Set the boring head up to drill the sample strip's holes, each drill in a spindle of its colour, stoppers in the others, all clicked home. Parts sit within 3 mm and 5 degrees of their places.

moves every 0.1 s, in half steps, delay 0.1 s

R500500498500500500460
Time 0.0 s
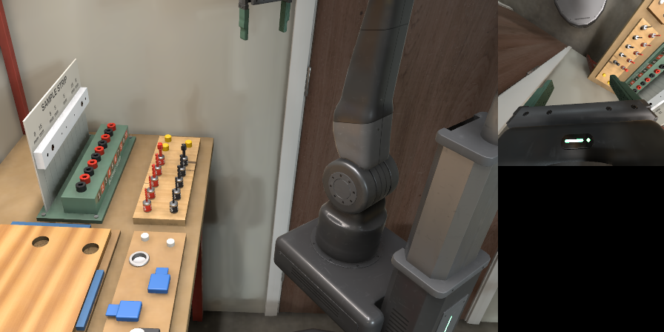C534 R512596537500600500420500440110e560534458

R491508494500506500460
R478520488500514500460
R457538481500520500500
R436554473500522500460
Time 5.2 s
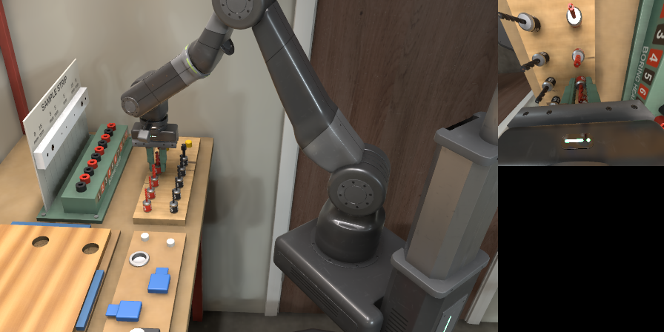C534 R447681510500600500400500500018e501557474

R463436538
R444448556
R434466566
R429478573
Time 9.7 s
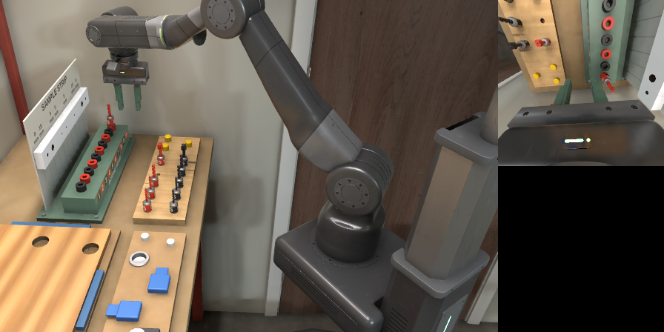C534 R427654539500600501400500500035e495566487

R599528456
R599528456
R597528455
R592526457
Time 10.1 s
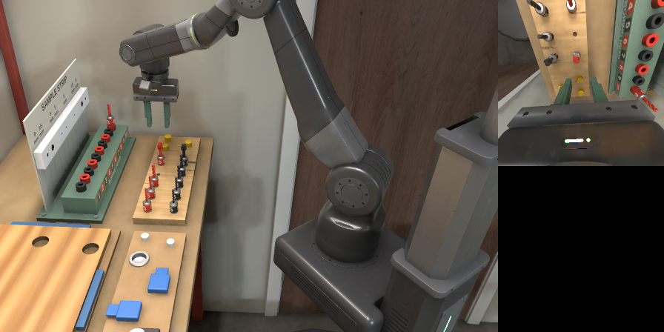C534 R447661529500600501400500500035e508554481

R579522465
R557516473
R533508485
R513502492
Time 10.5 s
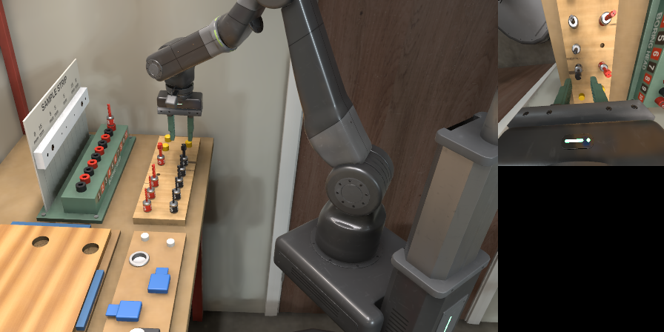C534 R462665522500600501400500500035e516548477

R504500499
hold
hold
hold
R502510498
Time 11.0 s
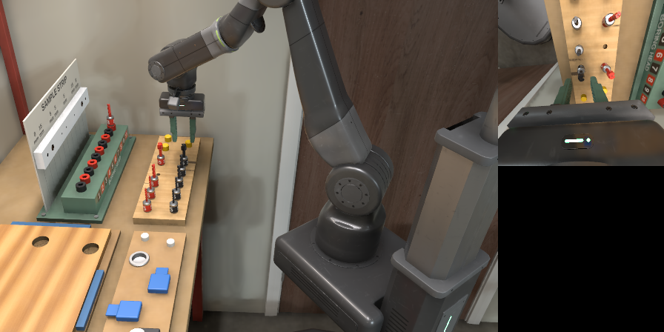C534 R463666522500600500400500500035e517547476

R502526498
R500548500
R502562500
R502558498
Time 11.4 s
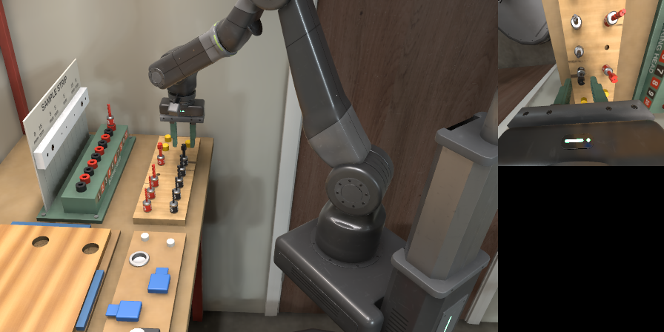C534 R463670522500600500400500500035e514549478

R502544498
R502530498
R502518500
hold
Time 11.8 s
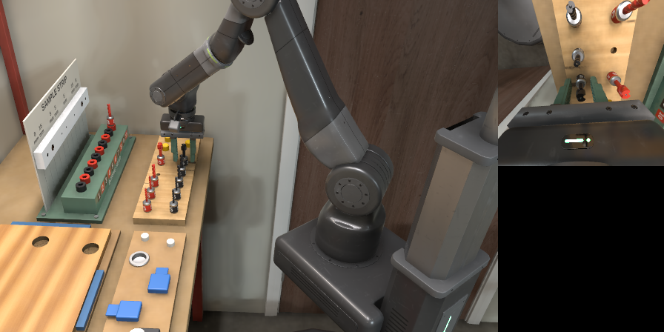C534 R463682522500600500400500500035e508554481

hold
R502498498500500500464
hold
hold
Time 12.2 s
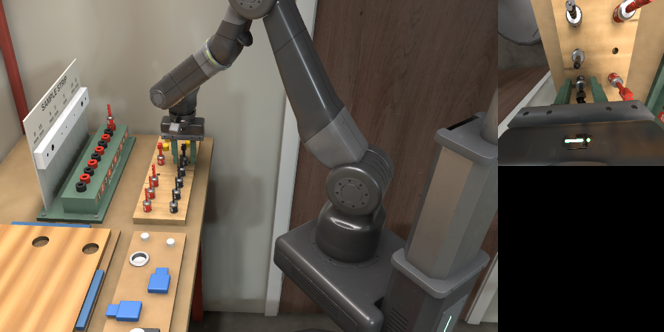C534 R463683522500600500400500500035e507554481

hold
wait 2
R502496500
R502480500
R500460500
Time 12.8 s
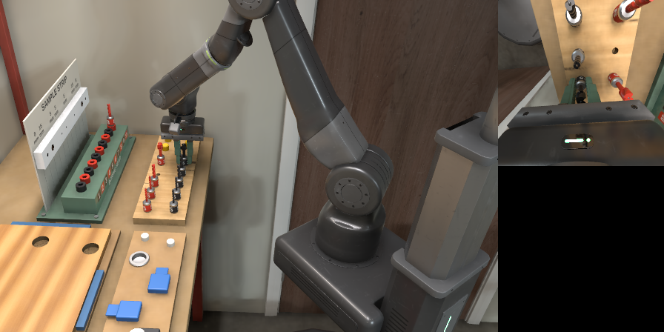C534 R463683522500600500400500500019e507554481

R491434505
R476420512
R454428523
R430448533
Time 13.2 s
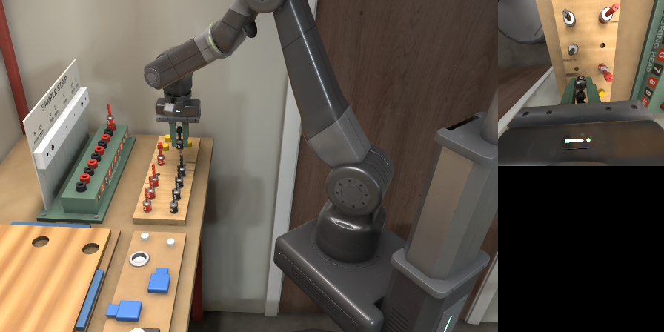C534 R460671523500600500400500500019e513550478

R416468539
R412480542
R412484542
R412486540
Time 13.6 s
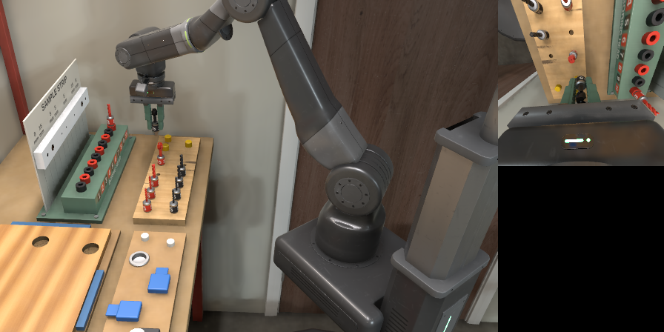C534 R440662533501600500400501500019e505556482

R410492532
R407496525
R408502515
R417504509
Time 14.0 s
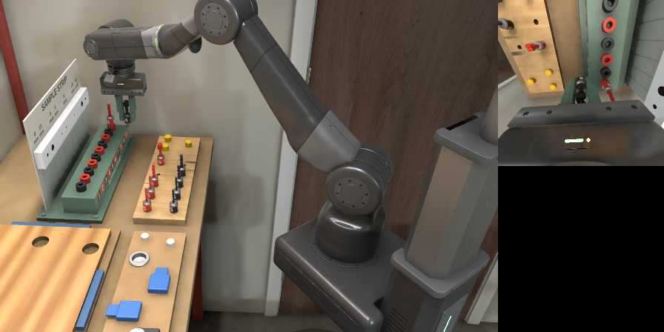C534 R422661539501600500400501500019e492569487

R439504504
R461502502
R484500499
hold
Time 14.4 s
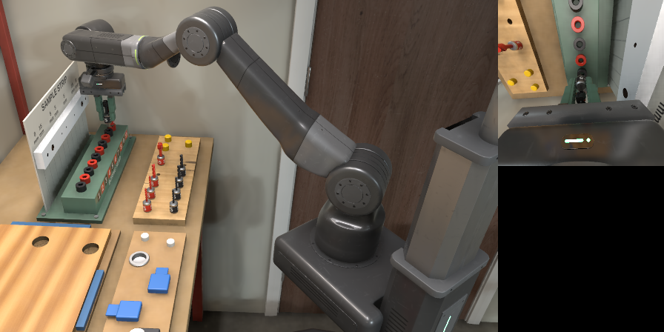C534 R408662540501600500400501500019e482582489

hold
hold
R502506500
R504514501
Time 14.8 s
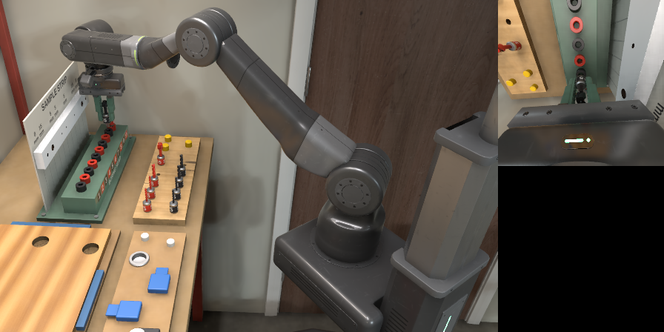C534 R407663540500600500400500500019e482582489

R504518501
R504518501
R502522498
R502524498
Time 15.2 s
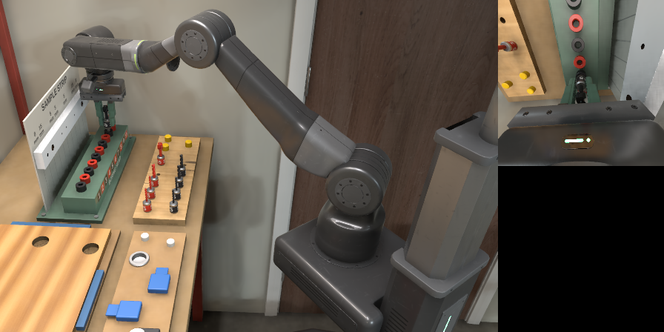C534 R407667540500600500400500500019e481583489

R502524500
R504528501
R504530501
R504528499
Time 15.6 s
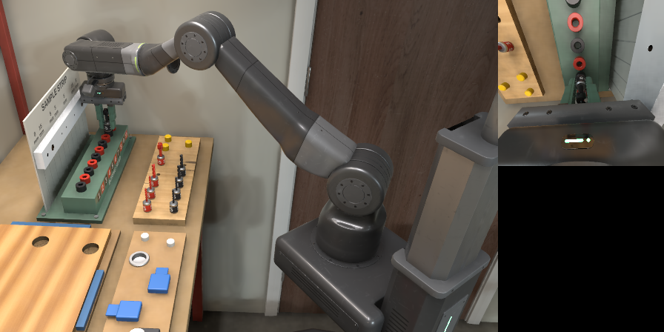C534 R407669540500600501400500500019e481584490

R504514499
R504504499
R504496499
R504492499
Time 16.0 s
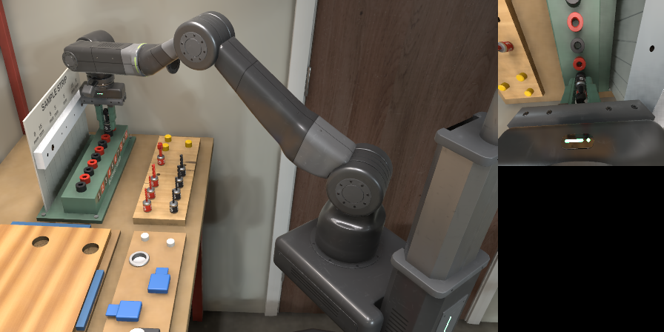C534 R407669540500600501400500500019e481584490

R504490499
hold
hold
R504490499498500500517
hold
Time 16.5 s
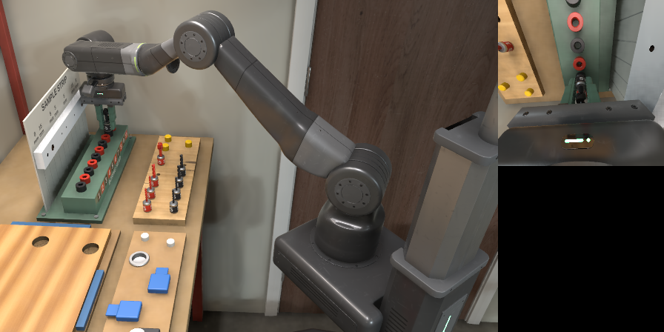C534 R407669540500600501400500500019e481584489

hold
hold
hold
hold
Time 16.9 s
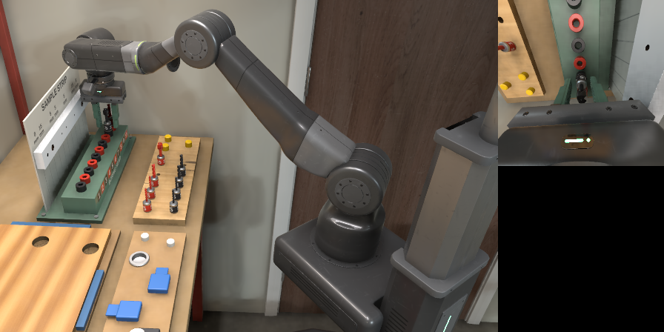C534 R407668540500600500400500500036e481583489

R502492500
R502472500
R502446500
R502422498
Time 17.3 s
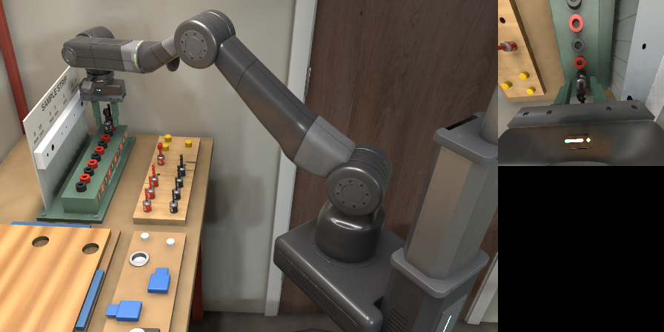C534 R407666540500600500400500500036e481583489

R518420503
R545440512
R565480521
R575522525
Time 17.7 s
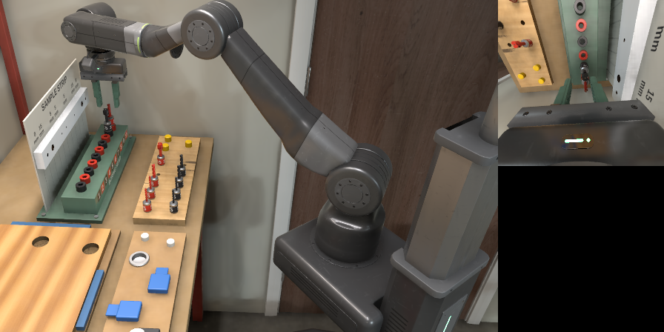C534 R411651541500600500400500500036e486576489

R581548526
R581556526
R581554526
R581554526
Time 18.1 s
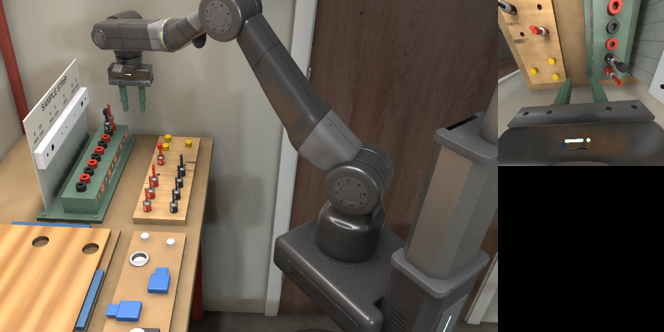C534 R428659547500600500400500500036e495569491

R577554523
R567558521
R548552514
R527540507
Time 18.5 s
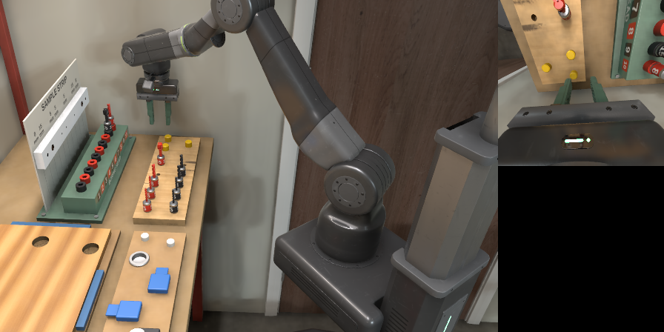C534 R442670552500600500400500500036e500566495

R510524502
R504510501
hold
hold
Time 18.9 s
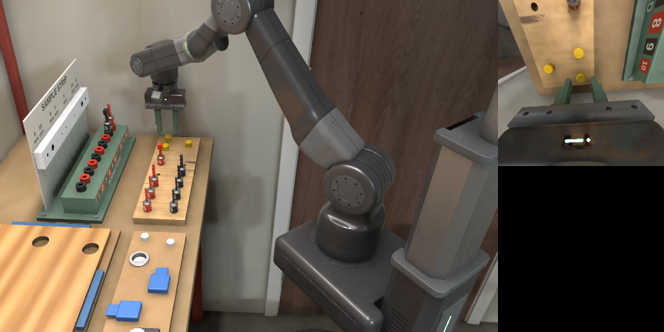C534 R447678553500600500400500500036e500568497

hold
R502512498
R502526498
R502530498
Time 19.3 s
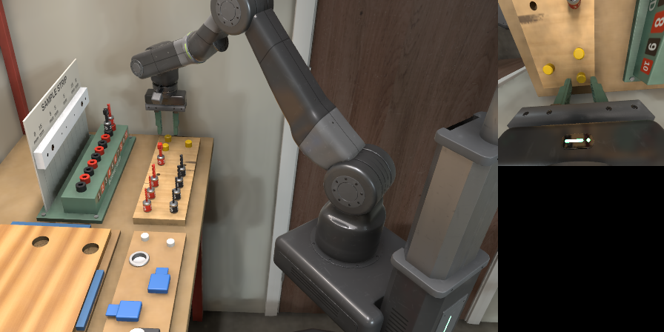C534 R447680553500600500400500500036e499568497

R502522500
R502510500
hold
R502498498502500500464
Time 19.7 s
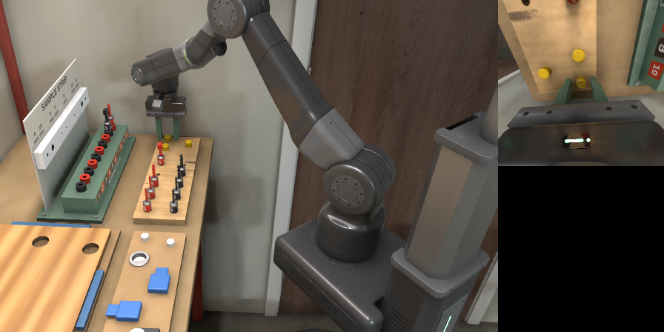C534 R447684553500600500400500500036e498570499

hold
hold
hold
hold
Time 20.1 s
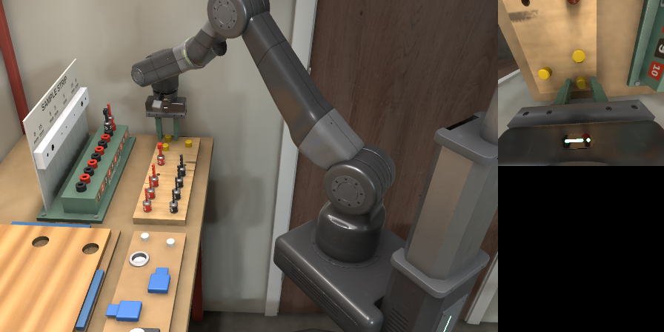C534 R447684553500600501400500500036e498570498

hold
R502496500
R502482500
R500462498
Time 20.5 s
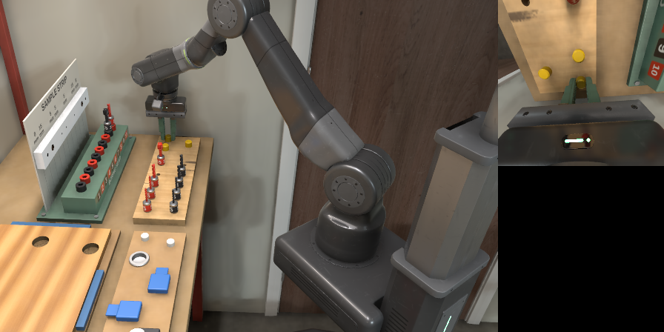C534 R447684553500600501400500500018e498570498

R493438491
R481422483
R461430469
R441450454
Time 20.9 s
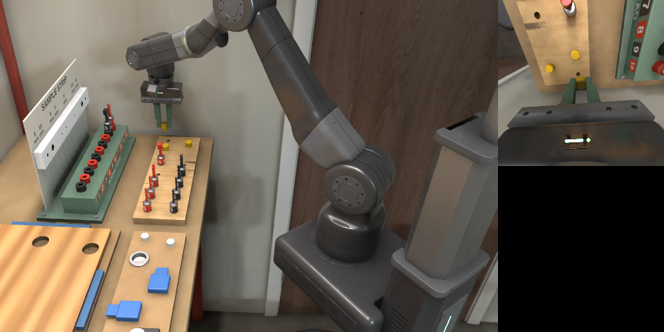C534 R444670551500600501400500500018e500565495

R430472446
R424484443
R422490444
R421490448
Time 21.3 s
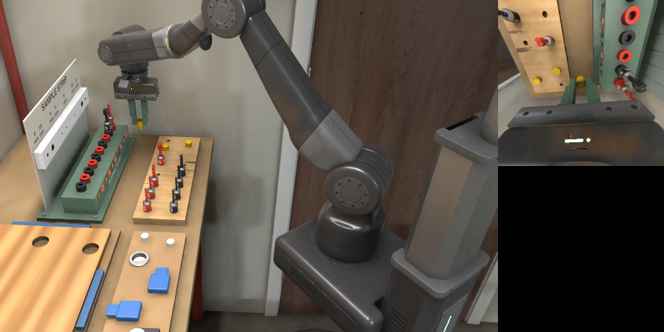C534 R430665541501600501400501500018e495566488

R421492463
R425494477
R443498490
R464498496
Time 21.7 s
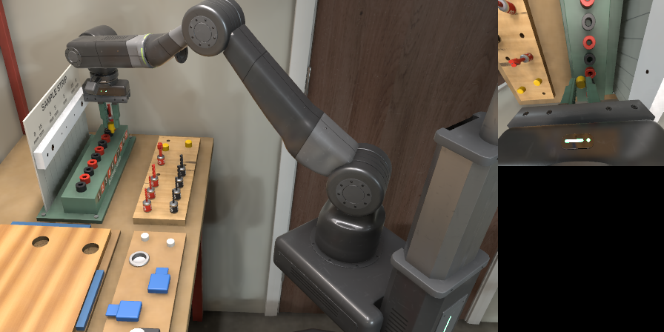C534 R411663532501600501400501500018e486575484

R484496499
hold
hold
hold
R504506501
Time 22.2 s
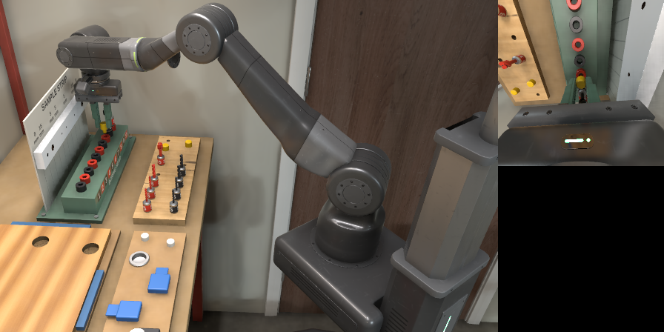C534 R407663532500600501400500500018e483578485

R504516501
R502520500
R502518500
R502520498
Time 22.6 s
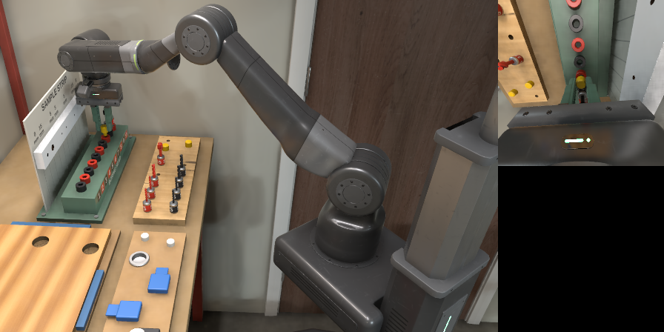C534 R407666532500600501400500500018e482579485

R504524499
R504526499
R502528500
R502530500498500500500
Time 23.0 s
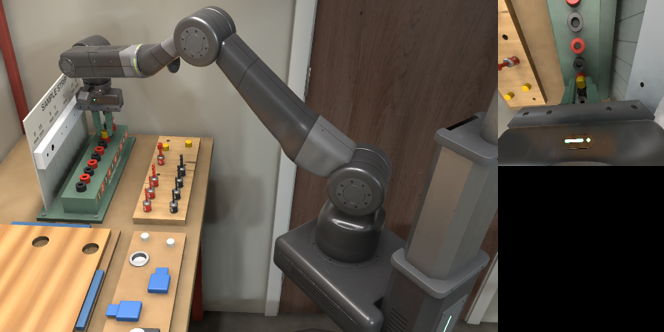C534 R407670532500600501400500500018e481580485

R502528500
R504518499
R504506499
R504500499
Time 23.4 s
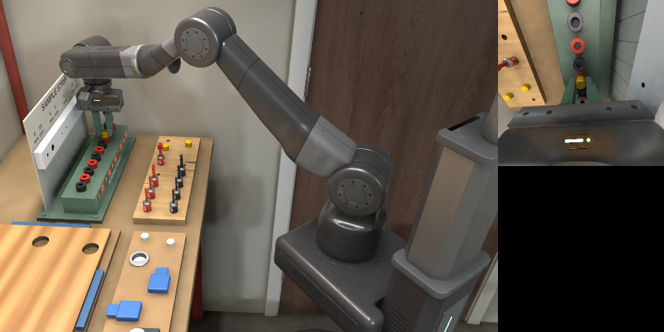C534 R407670532499600501400499500018e481581485

R502494500
R502492500
hold
hold
R502492500500500500518
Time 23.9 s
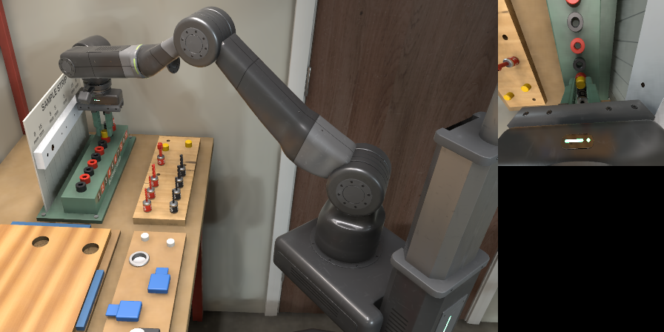C534 R407670532500600500400500500018e481581485

hold
hold
hold
R504500499
hold
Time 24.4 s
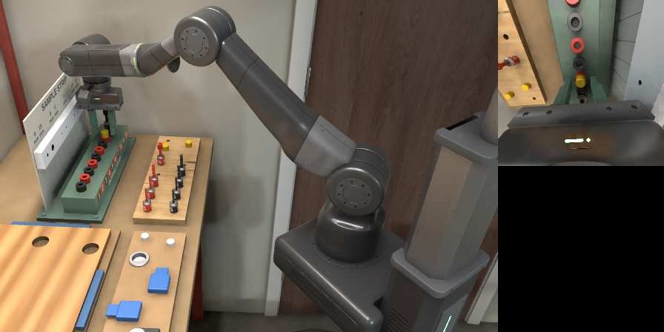C534 R407669532500600500400500500036e482580485

R504488499
R505468497
R523460482
R552468456
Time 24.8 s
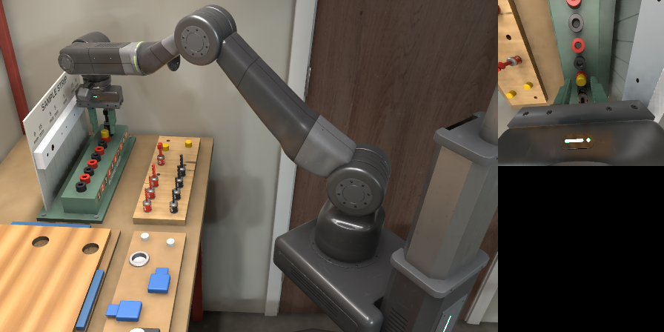C534 R407667532500600500400500500036e482579485

R575480438
R583494431
R585502431
R583506429
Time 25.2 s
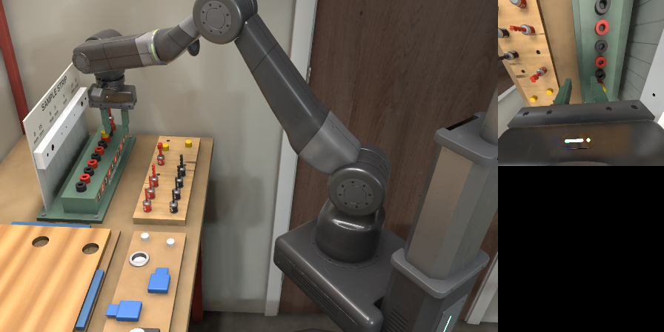C534 R419662522500600501400500500036e493564477

R585504429
R585504429
R585504431
R583506431
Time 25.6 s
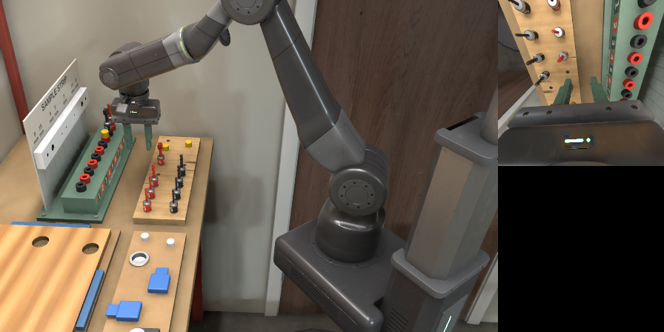C534 R439664505500600501400500500036e506552469

R581504430
R578504432
R568504444
R549502464
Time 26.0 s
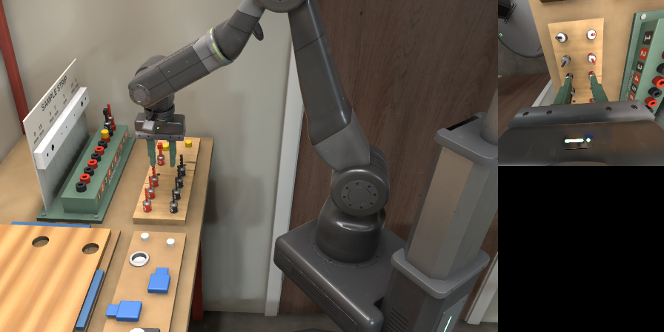C534 R456665490500600501400500500036e518544461

R528500480
R512500492
hold
hold
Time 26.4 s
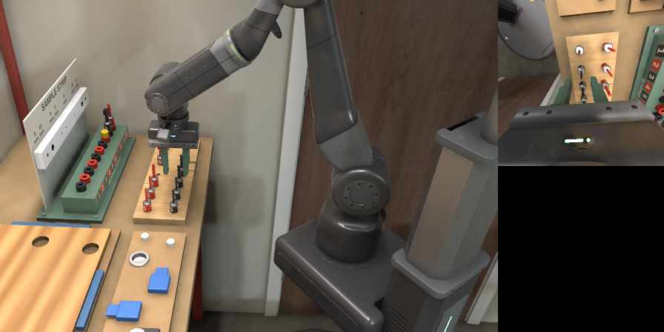C534 R463666484500600501400500500036e523542459

hold
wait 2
R500500500
hold
hold
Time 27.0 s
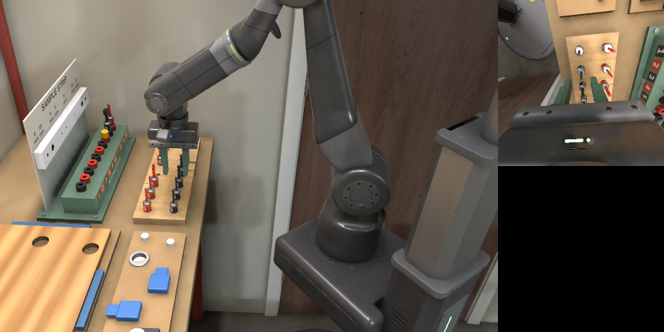C534 R462666484500600500400500500036e523542459

hold
R502512500
R502528500
R502548500
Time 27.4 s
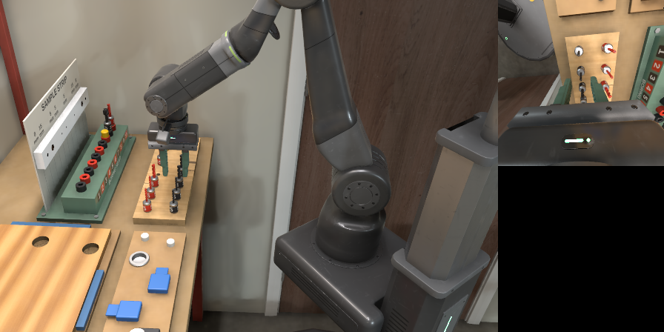C534 R462668484500600500400500500036e522542459

R502560500
R502558500
R502544500
R502530500
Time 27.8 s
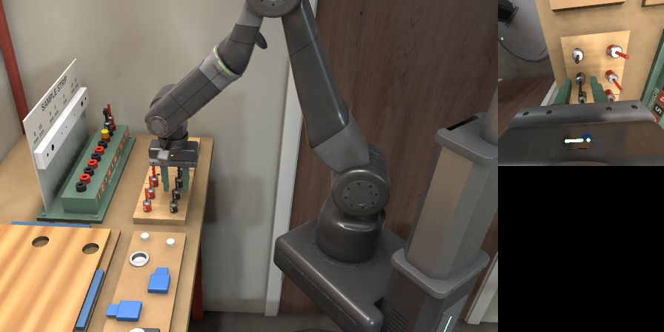C534 R462680484500600500400500500036e513547460

R502518500
R504508501
hold
R502498500
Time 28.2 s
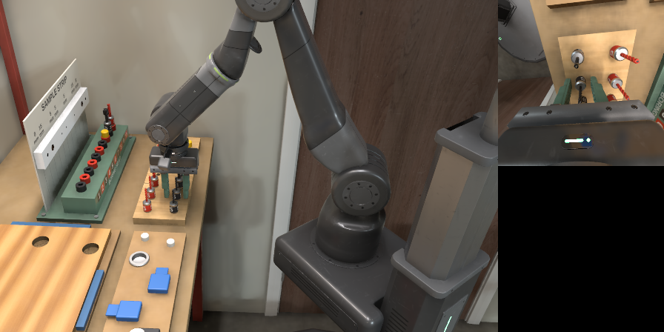C534 R462683484500600500400500500036e510549461

R502498500500500500464
hold
hold
hold
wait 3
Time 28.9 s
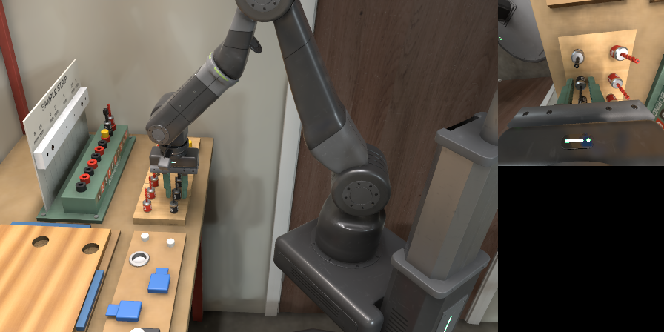C534 R462683484500600500400500500019e510549461

hold
R502496500
R502480500
R502458500
R500430502
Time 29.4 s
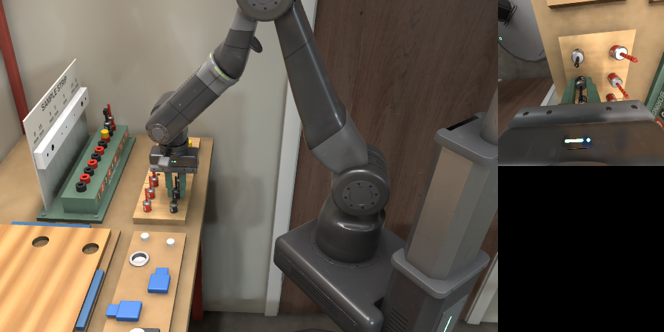C534 R462682484500600500400500500018e511548460

R493410507
R470416523
R444438541
R426464555
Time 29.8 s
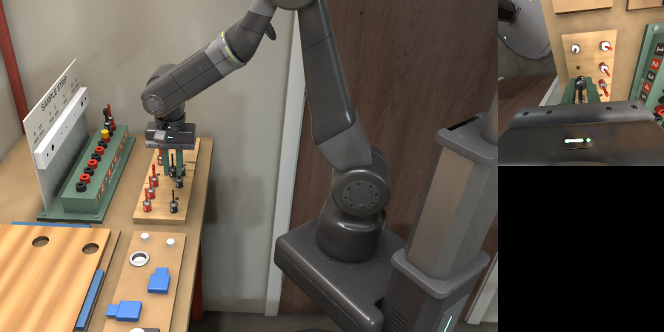C534 R459665487500600500400500500018e521543460

R419484559
R417494561
R417498559500500502500
R419498559
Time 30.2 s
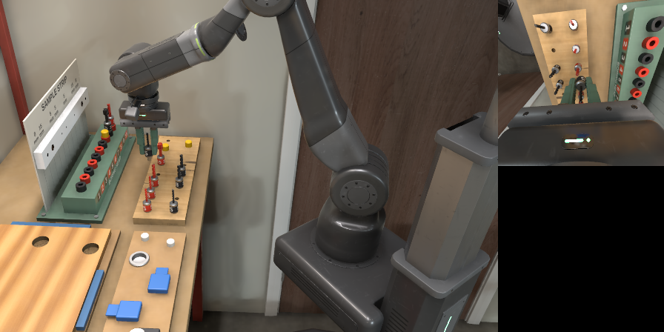C534 R442660499501600500400501500018e510549466

R419498561
R419496561
R419498559
R424498556
